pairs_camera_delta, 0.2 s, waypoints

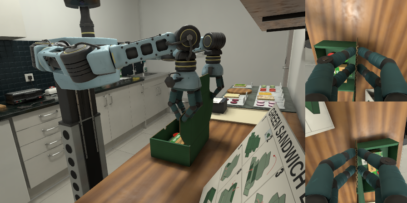R 100 40 572, 4 96 27, -77 -14 63, 0, tips 19 -7 132, 19 9 132, -19 9 132, -19 -8 132. L 253 -30 807, 3 96 27, 87 10 -48, 1, tips 19 10 131, 19 -7 132, -19 -8 132, -19 8 132. Base. Camera 1247, -6 -97 -25

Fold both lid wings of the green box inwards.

R: position x=-9 y=-1 z=+9 rotation rx=+0.2 ry=+17.1 rz=+3.8 grip=-1 thumb thumb_x=+0 thumb_y=+18 thumb_z=-12 index index_x=+0 index_y=-28 index_z=-18 middle middle_x=+0 middle_y=-28 middle_z=-18 ring ring_x=+0 ring_y=+31 ring_z=-20 | L: position x=-12 y=-1 z=+5 rotation rx=-1.5 ry=-17.6 rz=-5.5 grip=-1 thumb thumb_x=+0 thumb_y=-4 thumb_z=-2 index index_x=+0 index_y=+8 index_z=-3 middle middle_x=+0 middle_y=+10 middle_z=-4 ring ring_x=+0 ring_y=-9 ring_z=-4 | base forward=+0 left=+0 turn_left=+0.0
